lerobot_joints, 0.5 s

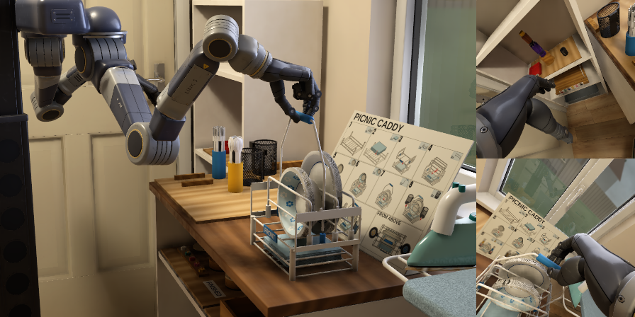R joints 88 61 -9 76 60 -96 -39, 319 -677 311, 34 -9 -94, 91 -21 35, 10, tips 16 34 124, 24 59 125, 7 59 126, -10 43 56, -22 42 51. L joints 69 50 -74 131 38 -98 38, 405 220 177, 0 0 -100, -100 0 0, 96, tips 15 12 123, 21 -106 124, 4 -106 125, -13 -107 122, -28 -104 102. Torso joints 561. Base. Camera -526 -1711 530, 54 81 -23, 83 -55 0
{"right_j1.pos": 88.0, "right_j2.pos": 60.8, "right_j3.pos": -9.4, "right_j4.pos": 76.1, "right_j5.pos": 59.9, "right_j6.pos": -96.2, "right_j7.pos": -38.5, "right_grip.pos": 11, "right_thumb_x.pos": 15.9, "right_thumb_y.pos": 34.3, "right_thumb_z.pos": 124.1, "right_index_x.pos": 24.1, "right_index_y.pos": 59.5, "right_index_z.pos": 125.0, "right_middle_x.pos": 6.5, "right_middle_y.pos": 59.3, "right_middle_z.pos": 125.5, "right_ring_x.pos": -10.1, "right_ring_y.pos": 43.1, "right_ring_z.pos": 55.9, "right_little_x.pos": -22.0, "right_little_y.pos": 42.2, "right_little_z.pos": 50.8, "left_j1.pos": 68.6, "left_j2.pos": 50.1, "left_j3.pos": -74.4, "left_j4.pos": 131.0, "left_j5.pos": 37.7, "left_j6.pos": -97.8, "left_j7.pos": 38.2, "left_grip.pos": 100, "left_thumb_x.pos": 15.0, "left_thumb_y.pos": 12.0, "left_thumb_z.pos": 123.1, "left_index_x.pos": 21.1, "left_index_y.pos": -105.7, "left_index_z.pos": 124.2, "left_middle_x.pos": 4.0, "left_middle_y.pos": -106.2, "left_middle_z.pos": 125.3, "left_ring_x.pos": -12.6, "left_ring_y.pos": -106.9, "left_ring_z.pos": 121.5, "left_little_x.pos": -28.2, "left_little_y.pos": -104.4, "left_little_z.pos": 102.2, "t1.pos": 560.6, "forward.pos": 0.0, "left.pos": 0.0, "turn_left.pos": 0.0}

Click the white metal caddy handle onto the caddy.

{"right_j1.pos": 88.0, "right_j2.pos": 60.6, "right_j3.pos": -9.6, "right_j4.pos": 75.9, "right_j5.pos": 60.0, "right_j6.pos": -96.2, "right_j7.pos": -39.2, "right_grip.pos": 0, "right_thumb_x.pos": 18.3, "right_thumb_y.pos": 54.4, "right_thumb_z.pos": 116.3, "right_index_x.pos": 22.4, "right_index_y.pos": 50.2, "right_index_z.pos": 121.8, "right_middle_x.pos": 5.5, "right_middle_y.pos": 49.2, "right_middle_z.pos": 120.7, "right_ring_x.pos": -10.4, "right_ring_y.pos": 42.5, "right_ring_z.pos": 56.1, "right_little_x.pos": -21.5, "right_little_y.pos": 41.8, "right_little_z.pos": 51.2, "left_j1.pos": 68.6, "left_j2.pos": 50.1, "left_j3.pos": -74.4, "left_j4.pos": 131.0, "left_j5.pos": 37.6, "left_j6.pos": -97.8, "left_j7.pos": 38.2, "left_grip.pos": 100, "left_thumb_x.pos": 15.0, "left_thumb_y.pos": 12.0, "left_thumb_z.pos": 123.1, "left_index_x.pos": 21.1, "left_index_y.pos": -105.7, "left_index_z.pos": 124.2, "left_middle_x.pos": 4.0, "left_middle_y.pos": -106.2, "left_middle_z.pos": 125.3, "left_ring_x.pos": -12.6, "left_ring_y.pos": -106.9, "left_ring_z.pos": 121.5, "left_little_x.pos": -28.2, "left_little_y.pos": -104.4, "left_little_z.pos": 102.2, "t1.pos": 560.6, "forward.pos": 0.0, "left.pos": 0.0, "turn_left.pos": 0.0}
